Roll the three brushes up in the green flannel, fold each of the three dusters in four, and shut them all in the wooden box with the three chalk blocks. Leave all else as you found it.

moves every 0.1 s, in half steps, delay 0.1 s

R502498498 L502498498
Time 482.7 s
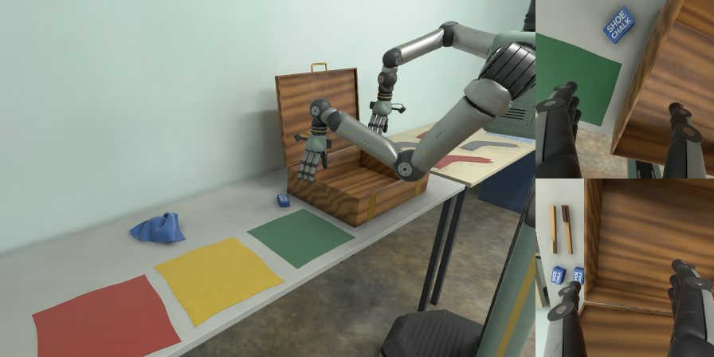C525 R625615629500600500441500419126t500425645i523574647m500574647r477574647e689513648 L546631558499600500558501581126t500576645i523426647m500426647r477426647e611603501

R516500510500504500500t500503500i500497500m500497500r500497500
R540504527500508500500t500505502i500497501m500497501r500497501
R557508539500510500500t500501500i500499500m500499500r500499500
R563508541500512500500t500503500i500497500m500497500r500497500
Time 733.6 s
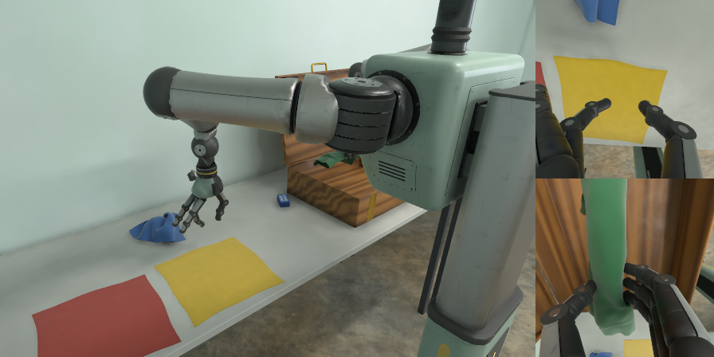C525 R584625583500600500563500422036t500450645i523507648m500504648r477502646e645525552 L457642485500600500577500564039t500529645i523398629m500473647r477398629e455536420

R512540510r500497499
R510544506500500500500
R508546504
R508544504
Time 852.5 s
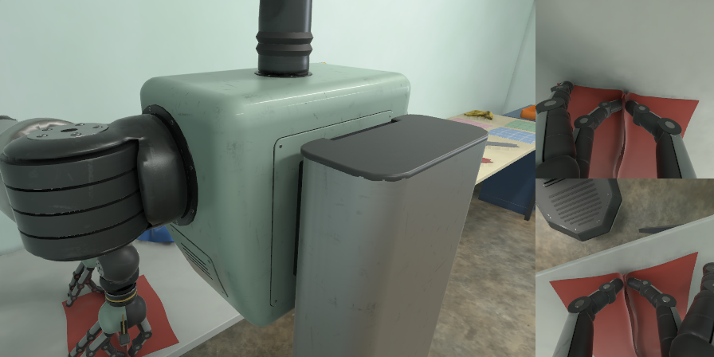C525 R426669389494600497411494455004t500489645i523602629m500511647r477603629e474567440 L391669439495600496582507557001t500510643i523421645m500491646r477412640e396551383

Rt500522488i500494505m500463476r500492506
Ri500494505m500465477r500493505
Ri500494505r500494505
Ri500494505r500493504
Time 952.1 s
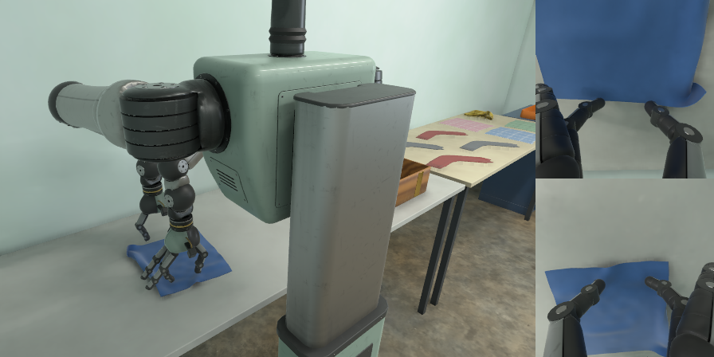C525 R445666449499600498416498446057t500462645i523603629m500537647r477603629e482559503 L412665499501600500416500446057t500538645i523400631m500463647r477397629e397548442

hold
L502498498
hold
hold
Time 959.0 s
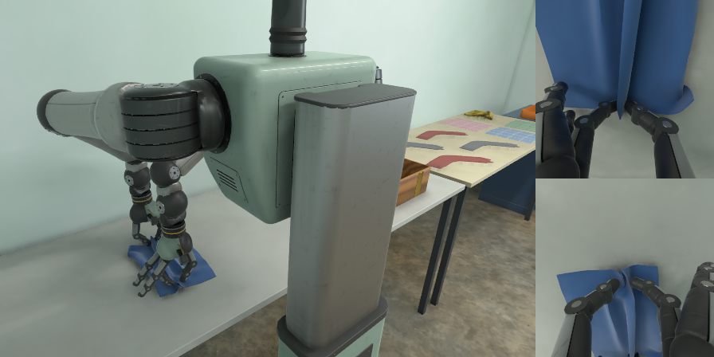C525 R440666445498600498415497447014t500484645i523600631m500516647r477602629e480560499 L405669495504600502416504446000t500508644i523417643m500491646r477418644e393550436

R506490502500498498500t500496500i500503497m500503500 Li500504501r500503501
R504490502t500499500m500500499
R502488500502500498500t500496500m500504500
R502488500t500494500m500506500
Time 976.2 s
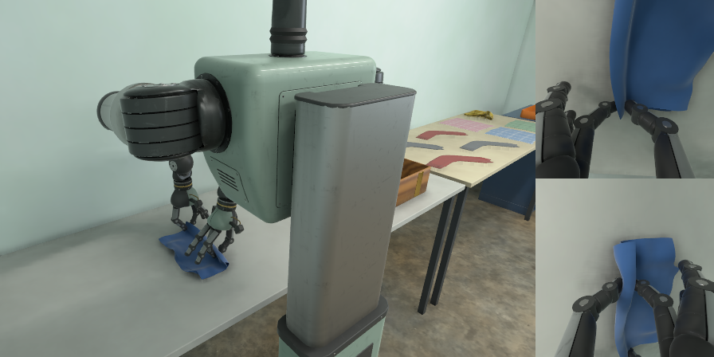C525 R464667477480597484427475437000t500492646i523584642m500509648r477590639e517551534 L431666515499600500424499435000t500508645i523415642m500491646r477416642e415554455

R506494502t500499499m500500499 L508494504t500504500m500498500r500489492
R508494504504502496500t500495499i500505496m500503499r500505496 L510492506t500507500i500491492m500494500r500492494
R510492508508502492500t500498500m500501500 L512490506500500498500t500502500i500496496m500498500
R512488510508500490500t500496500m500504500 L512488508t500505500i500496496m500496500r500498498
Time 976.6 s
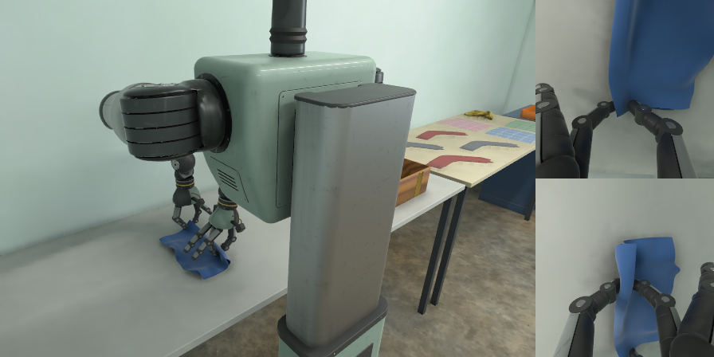C525 R465666478482597486426477437002t500489645i523602630m500509647r477602630e516550534 L433665516499600500424499435007t500513645i523400632m500488646r477399631e416554456

R514486510508500490500t500498500m500502500 L514488508t500502500i500497498m500498500
R514484508508500490500t500495500m500505500 L516484510t500505500i500498498m500495500
R512480508510500490500t500498500m500502500 L514480510t500502500i500497497m500498500r500498498
R512474508510500490500t500496500m500504500 L512474508t500505500m500495500r500497497e512484510
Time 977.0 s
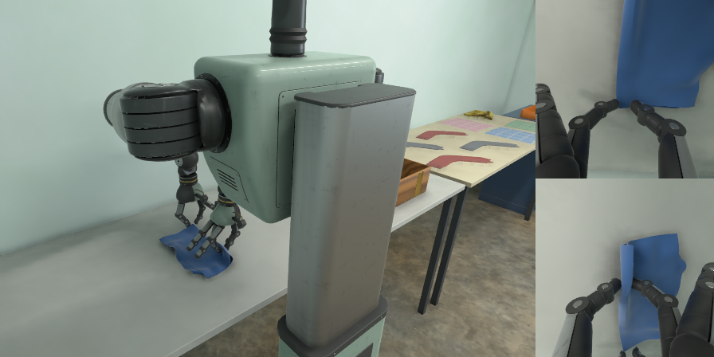C525 R469663481490599492425487436011t500485645i523603629m500514647r477603629e512546533 L436662519500600500424500435016t500518645i523399631m500484646r477400631e419552457

R510470506510500490500t500498500m500502500 L508468504t500502500m500498500e506478506
R508464502510500488500t500495500m500505500 L504464500t500505500m500495500e500474502
R506462498508498490500t500498500m500502500 L498460494500502500500t500502500m500498500e490478496
R504460494506488494500t500495500m500504500 L492458488500516500500t500505500m500496500e484472494
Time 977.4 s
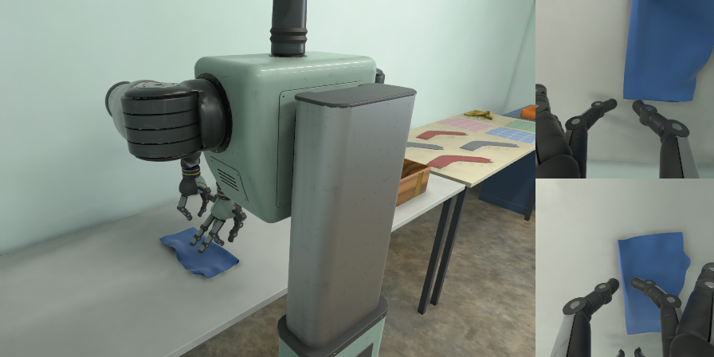C525 R471656482498600499424498435018t500482645i523603629m500517647r477603629e507539530 L437655520500600500424500435024t500521645i523397629m500480646r477400631e418547458

R504460492502476496500t500498500m500501500 L488458484500528500500t500502500m500499500
R504458490500472498500t500495500m500505500 L482458480500534500500t500505500m500495500
R504458490500472500500t500498500m500502500 L478458474500536500500t500502500m500498500
R504458490500472500500t500496500m500505500e498458494 L476458472500536500500t500505500m500495500
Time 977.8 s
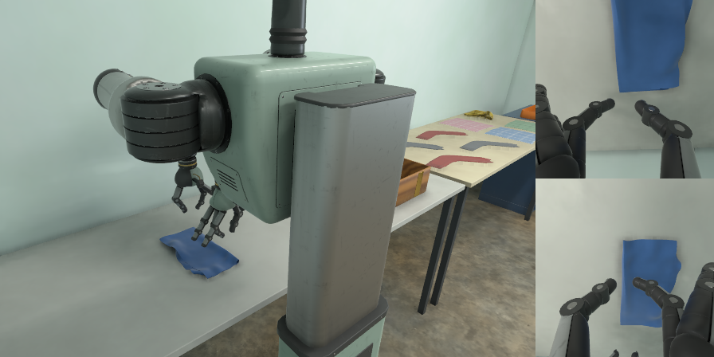C525 R471649481500600500434500425023t500479645i523603629m500519647r477603629e506534529 L435648517500600500414500449029t500524645i523397629m500478647r477400631e414541455

R504458488500472500500t500498500m500501500e496460490 L476456472500536500500t500502500m500499500
R502458486502472500500t500495500m500504500 L476456472500536500500t500504500m500496500
R504462488500474500500t500493500m500507500 L478462474500532500500t500507500m500493500
R502476492500484500500t500490500m500510500 L488474484500520500500t500510500m500490500
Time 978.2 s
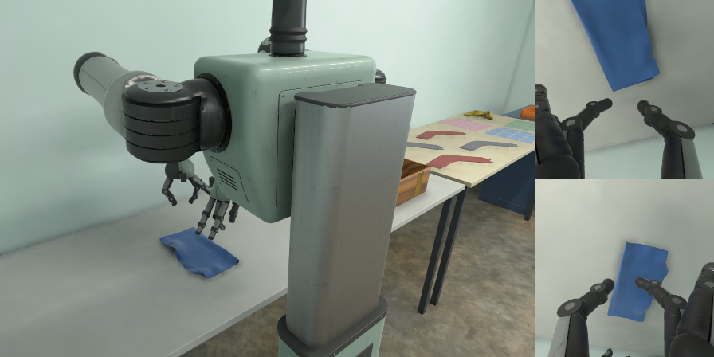C525 R472639479500600501453500412032t500474645i523603629m500524647r477603629e506523528 L429638511500600500403500477038t500529645i523397629m500473647r477400631e406529449

R502492496t500489500m500511500 Lt500512500m500489500
Rt500488500m500512500 Lt500510500m500490500
Rt500490500m500510500 L500500500t500507500
hold
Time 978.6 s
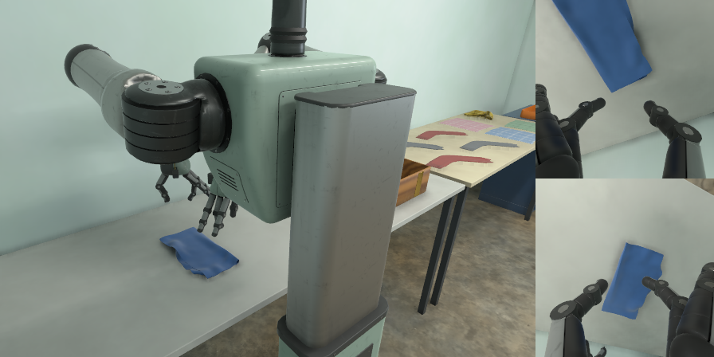C525 R472637478500600500457500410052t500465645i523603629m500535647r477603629e506523528 L428636510500600500401500483058t500539645i523397629m500463647r477400631e405528448

Rm500503500
R500500500500498500500 L502500494500504500500
R498504510500486502500 L500504480502514500500
R496508518500474504500t500499500 L498508466504524498500
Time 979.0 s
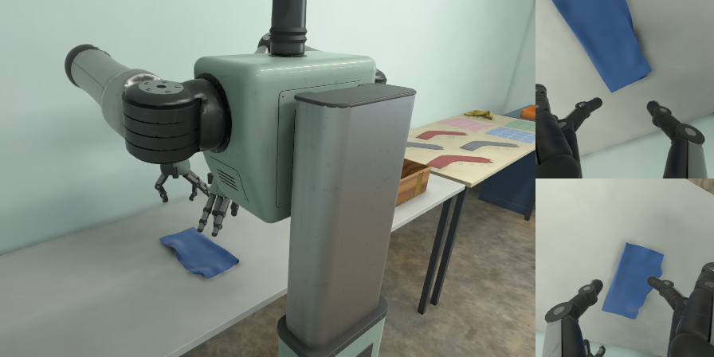C525 R472637478500600500458500409065t500458645i523603629m500541647r477603629e506523528 L428636509500600500401500484065t500542645i523397629m500459647r477400631e405528448

R496510522500468504500 L495512460506528498500
R496510522500468504500 L495512460506530498500e478490476
R494508522500468506500 L497512460504530498500e480494478
R496508524500468506500 L497510460504528500500e478498476
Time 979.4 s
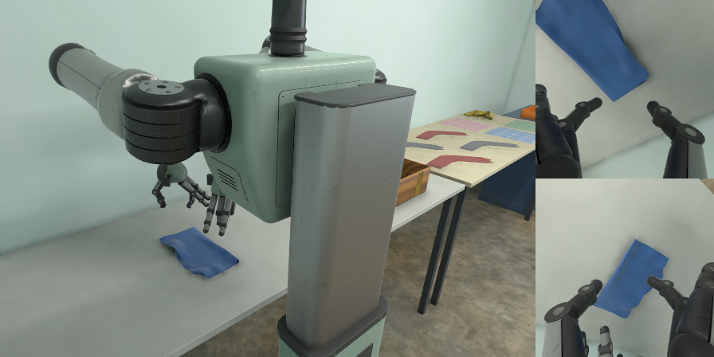C525 R471639483497600500478499402065t500458645i523603629m500541647r477603629e509523530 L427639502501600503400501504065t500542645i523397629m500459647r477400631e399527443

R496510524500468504500 L499512460504528500500e478502476
R496510522500468504500 L499512462504530498500e480498476
R494510520500468506500 L499514462504530498500
R490512520500468506500 L503516464504528498500
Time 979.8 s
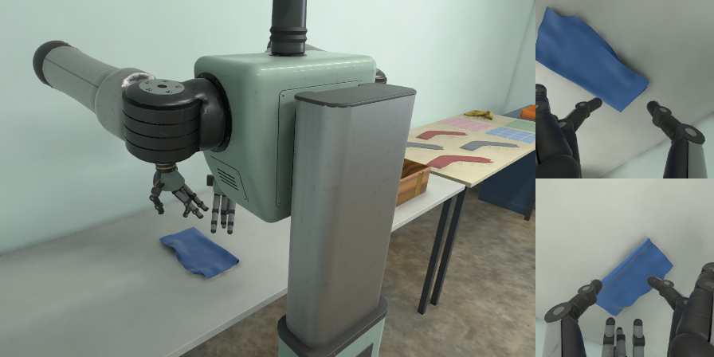C525 R470642488494600499503499400065t500458645i523603629m500541647r477603629e513524532 L426641494503600506403501526065t500542645i523397629m500459647r477400631e395526438

R486516518498468504500e514520510 L510518470504528498500
R482518516500468502500e506532508 L514520474502530500500
R480522512500468500500 L518522476500530500500e498522502
R476524510500468500500 L524524478500530500500e494532498
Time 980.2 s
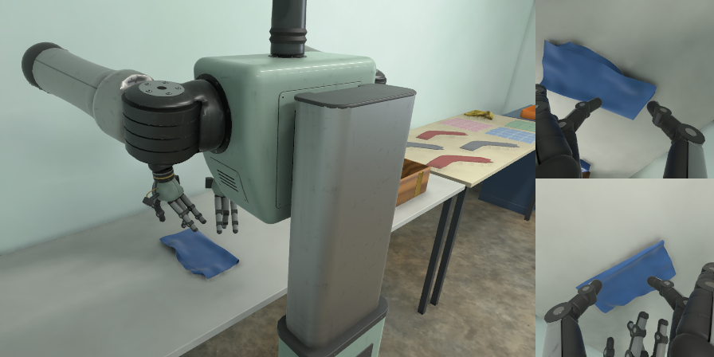C525 R466645493492600496527499404065t500458645i523603629m500541647r477603629e516527534 L428646487505600507411501546065t500542645i523397629m500459647r477400631e392527435

R472526508500468500500 L524526478500530500500e492542496
R472526508500468502500e486528496 L524524480500528500500e494538498
R474526508500468502500e490538498 L524526482500528500500e500532504
R478528508500470500500e488534496 L520530484500528500500
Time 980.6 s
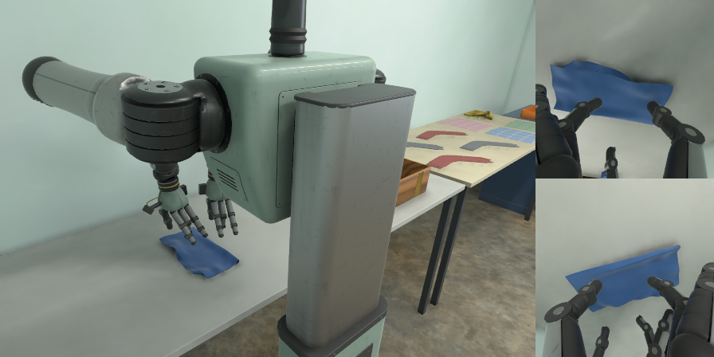C525 R460651495493600494549498413065t500458645i523603629m500541647r477603629e512532533 L433651483507600506424501565065t500542645i523397629m500459647r477400631e391534434

R482530506500476500500 L516528488500520500500e502532504
R486532504502484502500e490534496 L512528490500510500500e498540496
R492534502 L508532494500504500500
R498536500e502542500 L504534496
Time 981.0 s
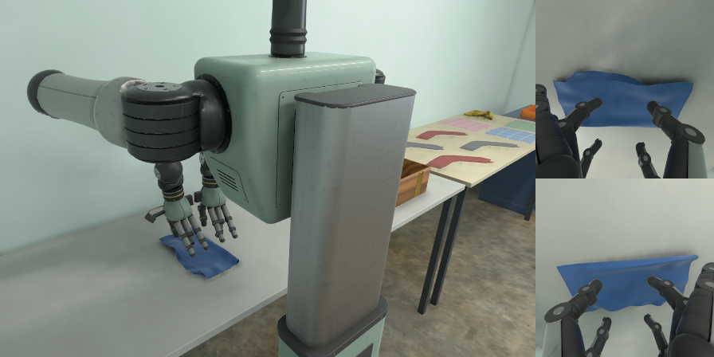C525 R456659497494600493565499424065t500458645i523603629m500541647r477603629e509541532 L436659480507600504435502576065t500542645i523397629m500459647r477400631e391543435

R500534498500500500500 L504532498
R502532500 L502530498
R500518500 L502518500
hold
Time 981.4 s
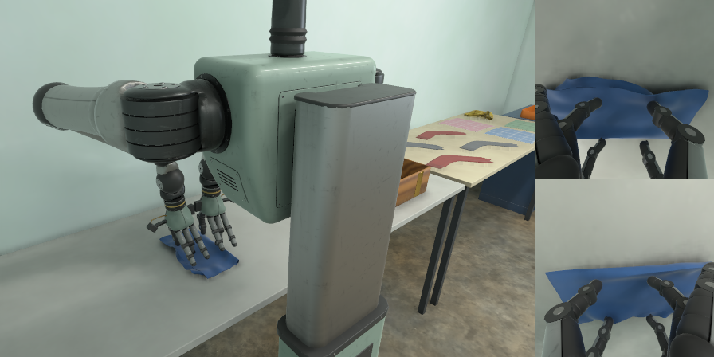C525 R456666497495600493565498424065t500458645i523603629m500541647r477603629e509546531 L436665480507600504435502576065t500542645i523397629m500459647r477400631e392547435

hold
hold
hold
R502500498
R502502498 L500502498
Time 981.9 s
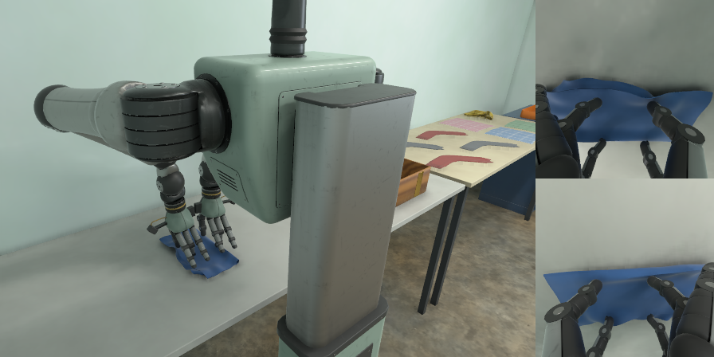C525 R456666497494600493565499424065t500458645i523603629m500541647r477603629e509547531 L436666480507600504435502576065t500542645i523397629m500459647r477400631e392548435

R502504498 L502504498
R500506498 L502506498
R500506498 L502506500
R500506498 L502506498
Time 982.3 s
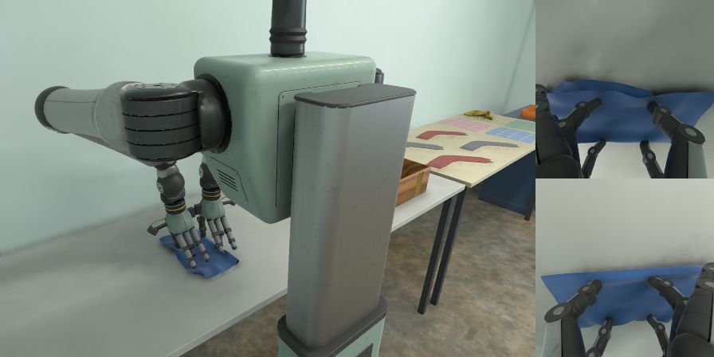C525 R456668497495600493565498424065t500458645i523603629m500541647r477603629e509547531 L436667480507600504435502576065t500542645i523397629m500459647r477400631e392548436

R500504498 L502506498
R502504498 L502506498t500501500
R502506498 L502506498
R502506498 L502506498
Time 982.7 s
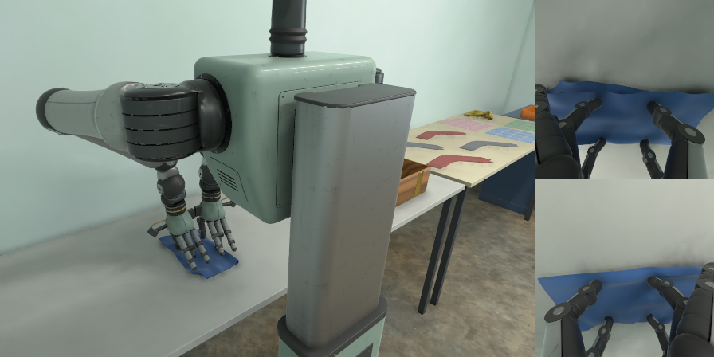C525 R456669497495600493565499424065t500458645i523603629m500541647r477603629e508548531 L436668480507600504435501576065t500542645i523397629m500459647r477400631e393549436

R500506500
R500506500
R502506498 L502506498
R502506498
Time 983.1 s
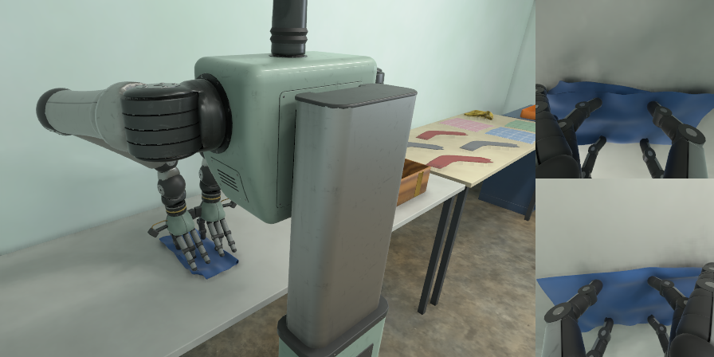C525 R455670497494600494565499424065t500458645i523603629m500541647r477603629e508549530 L437669480506600505435500576065t500542645i523397629m500459647r477400631e393549436

Rt500499500
Lt500502501
hold
Rt500502501m500498500 L502506500t500498500m500502500r500498498
R500506502t500505500m500495500 L500506502500500498500t500495500m500505500
R498506504 L498506502
R496506504t500505500m500495500 L496504502t500495500m500505500
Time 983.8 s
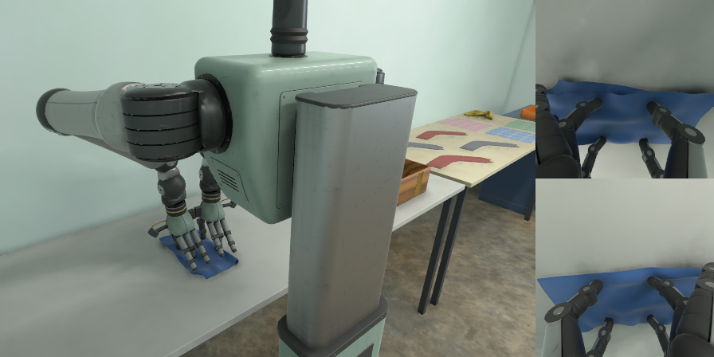C525 R455670497494600494565499424061t500460644i523603629m500539646r477603629e508549530 L436669481506600506435500576061t500540645i523397629m500461647r477400632e392549435

R498504504t500505500m500495500 L496506504t500495500m500505500
R498504504t500504501m500495500 L496506504t500495500m500505500
R498506504t500504501m500495500 L498506502t500496501m500505500
R498506502498500498500t500504500m500495500 L498506502t500496501m500505500
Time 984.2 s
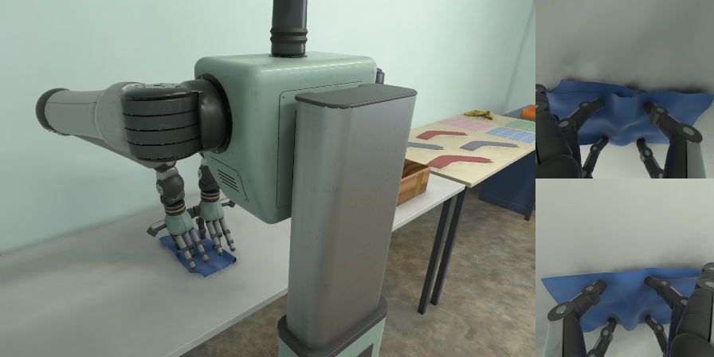C525 R454670498494600494565499424052t500466644i523603629m500535646r477603629e508549530 L435669482507600506435500576052t500535644i523397629m500465647r477400632e392549436

R498506502t500504500m500495500 L498506504t500496501m500505500
R498506504t500504500m500495500 L496506504t500496500m500505500
R496506504t500504501m500495500 L498506502496502498500t500496500m500505500
R496506504t500504501m500495500 L498506502t500496500m500505500
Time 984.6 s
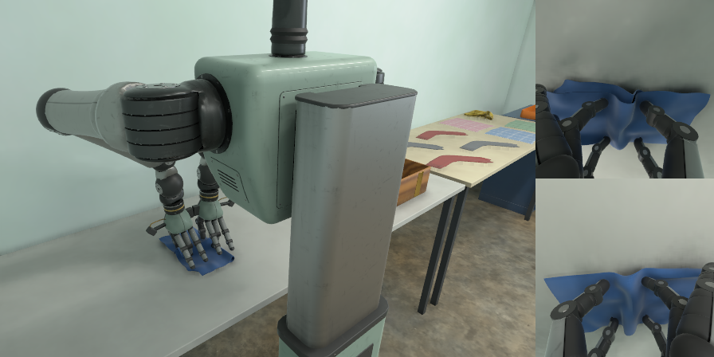C525 R453670499494600494565499424044t500470644i523603629m500531647r477603629e508549530 L434669483507600506435500576044t500530644i523397629m500469647r477400632e393549436

R498506504t500503501m500495500 L498506504498500498500m500505500
R498506502496500498500t500503501m500495500 L498506504t500497501m500505500
R498506502t500503501m500495500 L498506502498500498500t500497501m500505500
R498506504t500503501m500495500 L498506502t500497501m500505500
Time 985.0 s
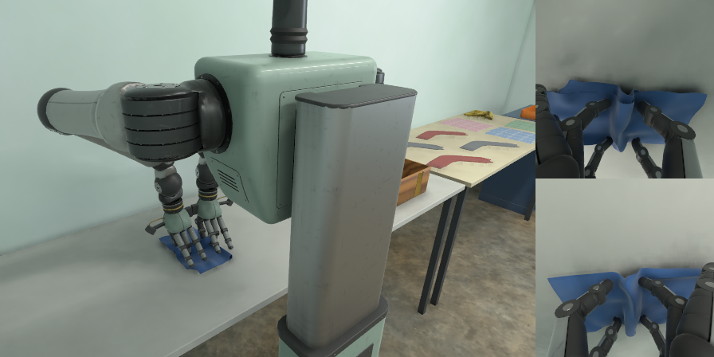C525 R452669500495600493565498424033t500476644i523603629m500526647r477603629e508549530 L433669484507600505435501576033t500525644i523397629m500475647r477400632e393549436

R498506502t500503501m500495500 L498506502t500497501m500505500
R498506502t500503501m500495500 L498506504t500497501m500505500
R498506502t500503501m500495500 L498506504498502498500t500498501m500505500
R498506502498498498500t500503501m500495500 L498506502t500498501m500505500
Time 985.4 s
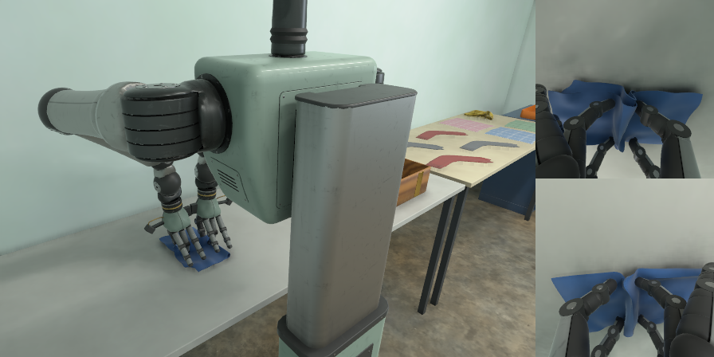C525 R451670502495600492565498424022t500481644i523603629m500521647r477603629e507549530 L432669485507600504435501576022t500519644i523397629m500480647r477400632e393549437

R498506502t500503501m500495500 L498506502498500498500t500498501m500505500
R498506504498500498500t500503501m500495500 L498506502t500498501m500505500
R498506504t500503501m500495500 L498506502498500498500t500498502m500505500
R498506502t500503501m500495500 L498506504t500499502m500505500
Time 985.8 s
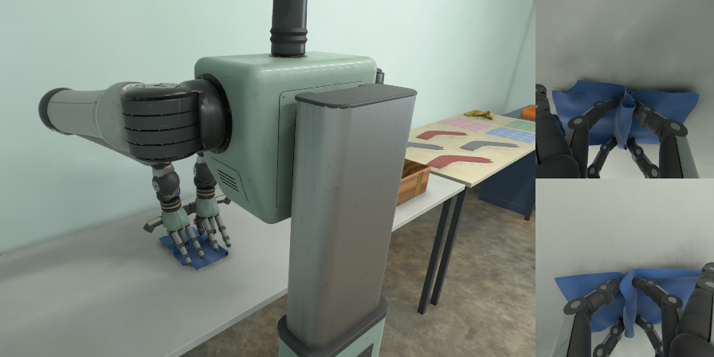C525 R450670503496600492565497424013t500486644i523603629m500517647r477603629e507549529 L432669486508600504435502576013t500515643i523397629m500485647r477400632e393549437

R498506502t500503501m500495500 L498506502t500498502m500505500
Rt500503501m500494500 L500508500t500498502m500506500
Rt500503501m500494500 Lt500498501m500506499
Rt500503501m500494500 L502506498t500497501m500502499
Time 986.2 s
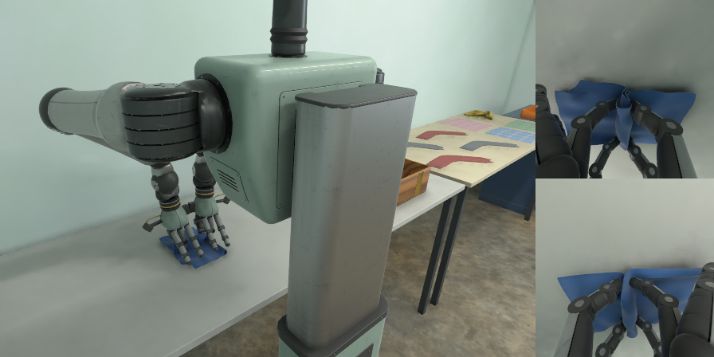C525 R450669503496600492565496424006t500490644i523603629m500513647r477603629e506549529 L431668487508600504435503576008t500512644i523397629m500486648r477400632e393549437

Rt500499500m500493499 Lt500496498i500501501m500512495
Rt500505498m500488495r500499501 Lt500487494i500505504m500526488r500501500
R504506498t500515493i500497503m500474487r500497503 Lt500479488i500506505m500537478r500503503
Rt500523488i500493506m500464477r500493506 Lt500479488i500506505m500536477r500506505
Rt500524487i500492506m500463476r500492506 Li500506505r500505504
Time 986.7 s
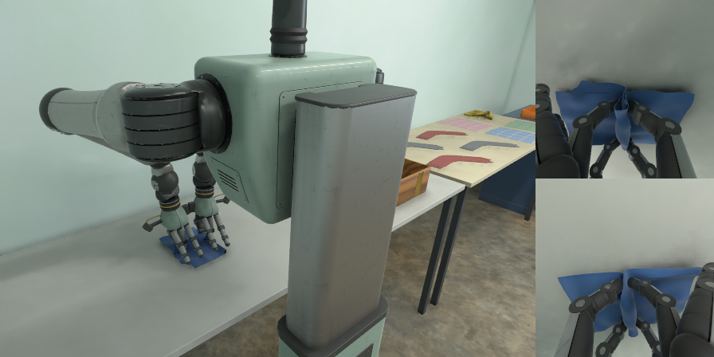C525 R450669503496600491565496424002t500491644i523601630m500510647r477601631e506549529 L431669487508600504435503576002t500510643i523402633m500490646r477404635e394549437

Ri500493506r500493506 Li500506505r500506504
Ri500494505r500494505 Li500507505
Ri500493504r500493504 Li500507504r500503502
R502502500 L502502496i500507504r500505503
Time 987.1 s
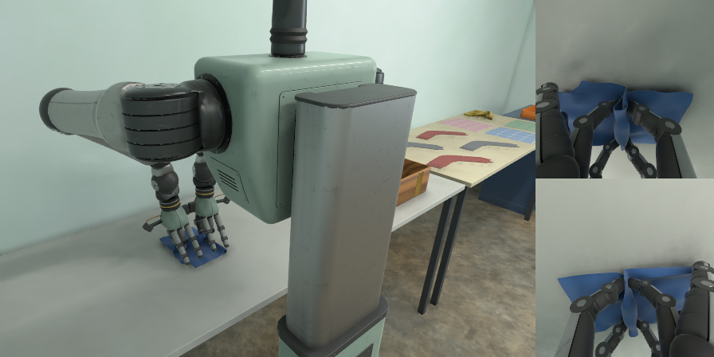C525 R450669503496600491565496424001t500492644i523593637m500510647r477593637e507549529 L431669487509600504435503576002t500509643i523409638m500490646r477410639e394549437

R502494500i500497502r500497502 L502492496i500507504r500505503
R502484500t500522487 L502484498i500507504
R502476500 L502476498i500507503r500503502
R502470498 L502472498i500505502r500503501
